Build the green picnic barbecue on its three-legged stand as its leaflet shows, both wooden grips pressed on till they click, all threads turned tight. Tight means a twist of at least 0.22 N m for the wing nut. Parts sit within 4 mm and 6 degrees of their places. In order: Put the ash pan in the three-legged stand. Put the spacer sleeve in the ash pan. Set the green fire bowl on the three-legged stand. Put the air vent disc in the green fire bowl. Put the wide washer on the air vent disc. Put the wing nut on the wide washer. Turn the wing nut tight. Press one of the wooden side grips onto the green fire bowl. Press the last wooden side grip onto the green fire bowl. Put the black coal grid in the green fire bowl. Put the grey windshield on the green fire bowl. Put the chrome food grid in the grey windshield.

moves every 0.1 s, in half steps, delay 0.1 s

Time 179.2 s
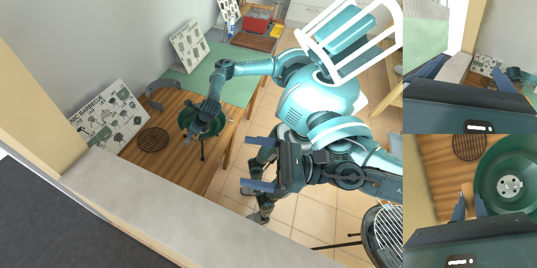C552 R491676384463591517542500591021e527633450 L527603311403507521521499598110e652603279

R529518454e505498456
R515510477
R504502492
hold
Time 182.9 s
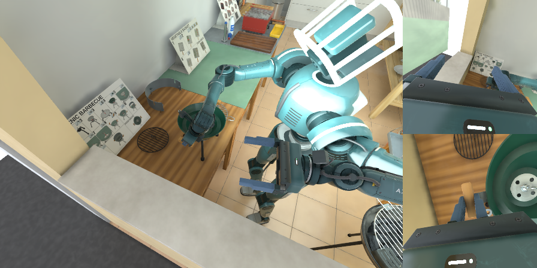C552 R484686382463591518543500590021e528636444 L527603311403507522522499598110e652603279

hold
hold
R500498500
R500500502500500500511
R500500502
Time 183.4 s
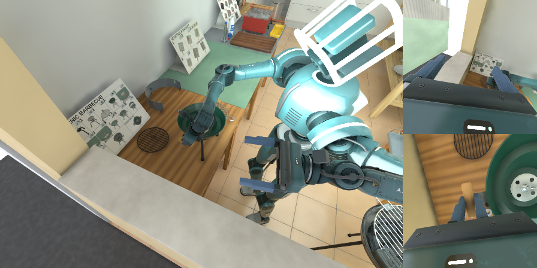C552 R484686382463591518543500590022e528636444 L527603311403507521522499598110e652603279

hold
hold
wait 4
R500502502
hold
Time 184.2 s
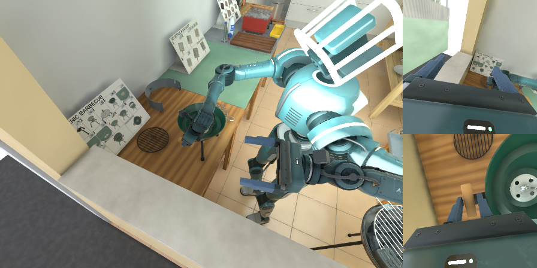C552 R484686382463591518543500590032e528636444 L527603311403507522522499598110e652603279

hold
hold
R508482494
R515464491
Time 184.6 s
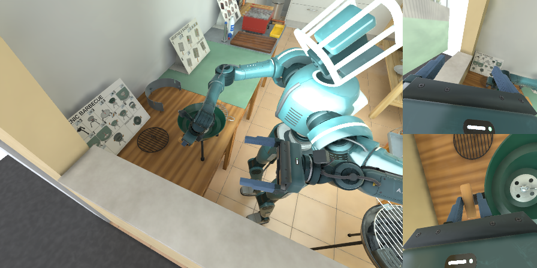C552 R484686383463591518543500590032e528636444 L527603311403507522522499598110e652603279

R517450491
R514444493
R508430494
R504418496
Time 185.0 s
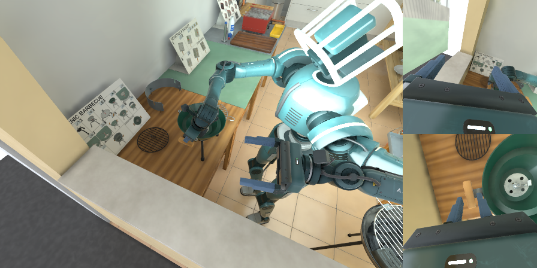C552 R487675381463591518543500590032e528631444 L527603311403507522522499598110e652603279

R502414498e504440494
R500418500e508426496
R500434500e510432497
R500454500e508460496
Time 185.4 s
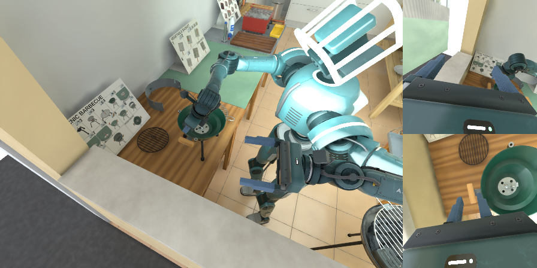C552 R487657381463591518543500590032e529619442 L527603311403507522522499598110e652603278

R500476500e504484498
Re502494502
hold
hold
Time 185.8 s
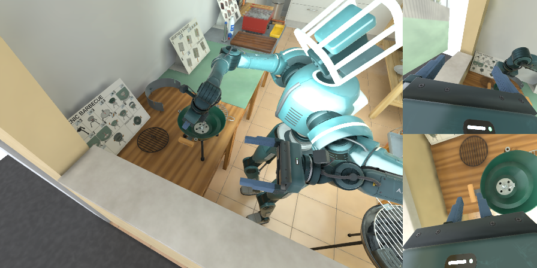C552 R487653381463591518543500590032e530614442 L527603311403507522522499598110e652603278

B501500501
B504501508
B510504520
B518507535
B525509549
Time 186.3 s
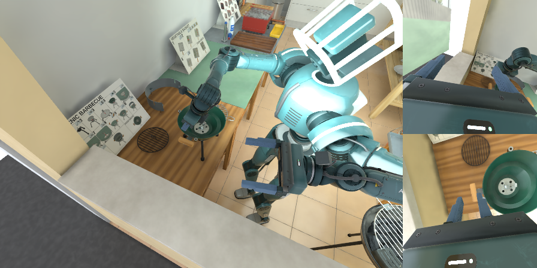C552 R486653377462591517541500591032e527613439 L528603308402507519519500598110e654603278

B530511560
B534514568
R500500500 B536515572
B537515574
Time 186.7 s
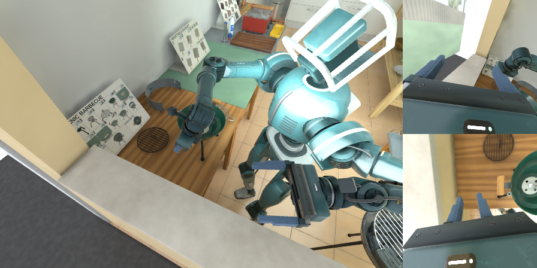C552 R480653349460591510525500597032e510613417 L532603288400507502502500600110e662603280

B536515573
B534514569
B530512561
B525510551
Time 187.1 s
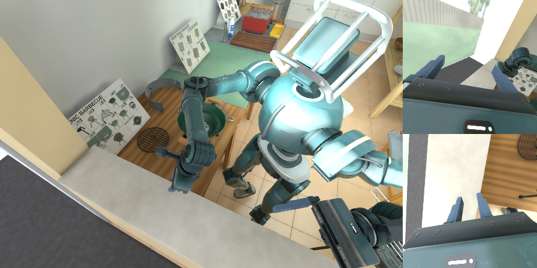C552 R479653311459591502504500600032e494613384 L543603263402507481481499598110e672603283

B519507538
B512504524
hold
hold
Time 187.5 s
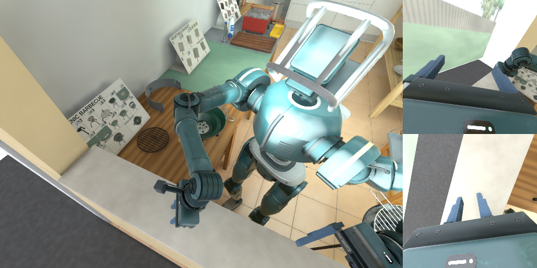C552 R482653290459591497492499600032e489613365 L552603250405507470470499595110e677603286

R500498506 B500500500
R490500525500502500500e484484527
R481502549500506500500e471478546
R471500578500510500500e460476570
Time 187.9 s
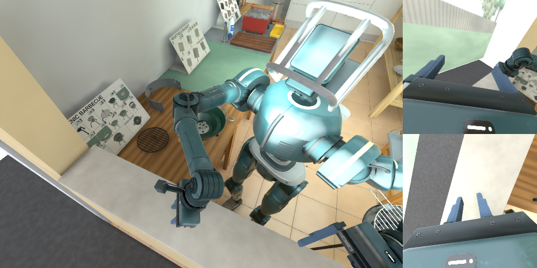C552 R482653292459591497492500600032e487612367 L552603250405507469469499595110e677603286

R468500596500510498500e457476586
R464500604500510498500e458484594
R464502604500512498500
R464502604500512498500
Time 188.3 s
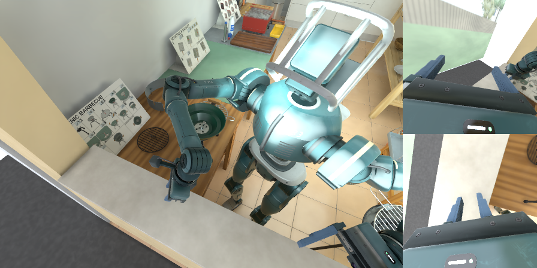C552 R475653311459591499499500600032e478608384 L552603250405507469469499595110e677603286

R464500606502512498500
R464500606502512498500e484494599
R464502604500512498500e494484602
R464508604500512500500e498496602
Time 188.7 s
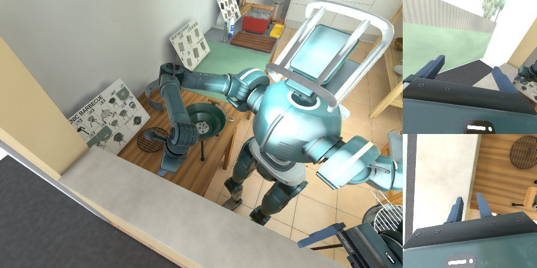C552 R467653333460591503507500600032e473608405 L552603250405507469469499595110e677603286

R464518604502512500500e500514598
R464530600502512500500
R466542594500512500500
R469554590500512500500
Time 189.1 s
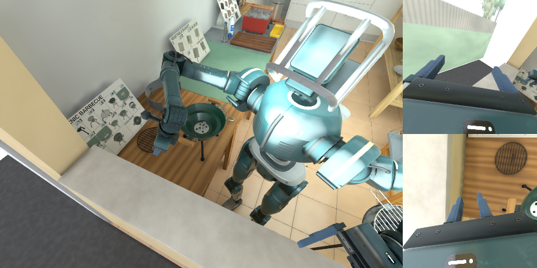C552 R459657355460591506516500599032e473610426 L552603250405507469469499595110e677603285

R471562586502512500500
R471570580502512500500
R473574577500510500500
R473574577500510500500
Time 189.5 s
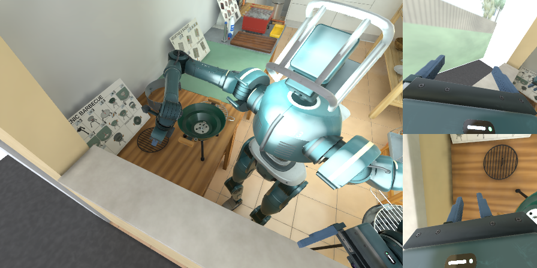C552 R453669373461591510524500597032e476619443 L552603250405507469469499595110e677603285

R473574577502512500500
R473574577502512502500
R473574577500512502500
R473574579500510502500
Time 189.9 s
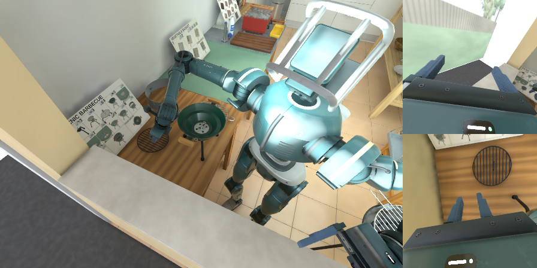C552 R447685389461591513532500595032e481626455 L552603250405507469469499595110e677603285

R473574579500510500497
R473574577500510500497
R473574577500512502500
R473572575500512502500
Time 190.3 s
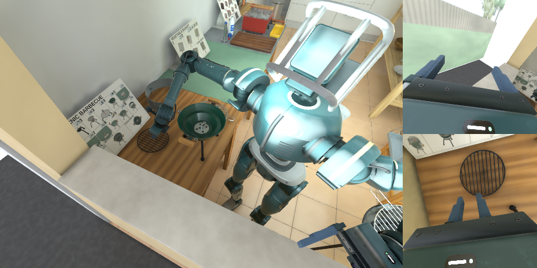C552 R442701405462591516539500592029e488631464 L552603250405507469469499595110e677603285

R476568571500510500500
R481554557502508500500
R487538541
R493520520500502502500
